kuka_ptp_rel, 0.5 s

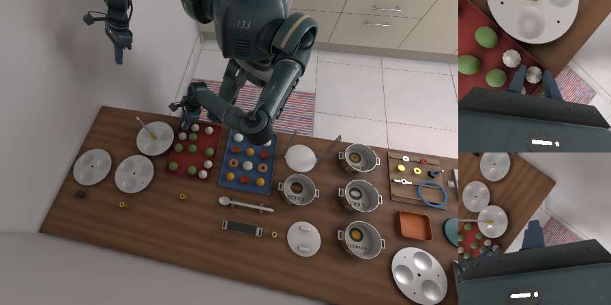R joints 138 67 -122 125 -96 77 66, 448 -293 246, 50 -7 -86, -17 -99 -2, 0. L joints 87 19 -107 114 -131 66 78, 423 -26 31, 43 -24 -87, -49 -87 -1, 35. Torso joints 344. Base. Camera 596 476 833, -24 -29 -93, -68 73 -6

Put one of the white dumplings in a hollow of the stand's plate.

L: PTP_REL {A1 2.09, A2 0.84, A3 1.77, A4 1.19, A5 3.10, A6 0.88, A7 -1.67}
L: GRIP(31.1)
